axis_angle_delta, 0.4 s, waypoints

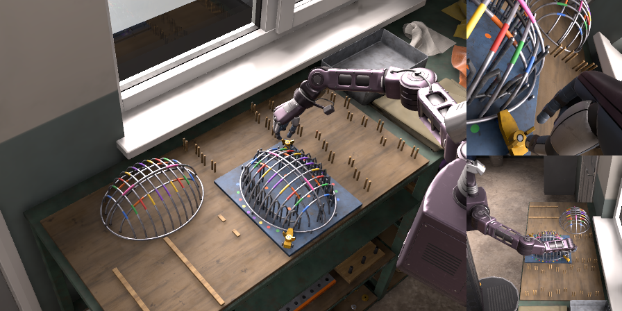R 582 -263 70, 0 0 -100, 56 83 0, 7, tips 13 25 105, 13 54 105, 5 37 62, -8 33 56, -17 33 50. Base. Camera 17 818 1269, 39 -56 -73, -81 -59 3

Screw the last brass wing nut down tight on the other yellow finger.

position: -1.0 -0.4 -1.7; rotation: 0.00 0.00 1.00 13.5; gripper: 0.8; thumb: 0.0 0.0 0.0; index: 0.0 0.0 0.0; middle: 0.0 0.0 -0.1; ring: 0.0 0.1 0.0; little: -0.1 0.0 0.0
base: 0.0 0.0 0.0
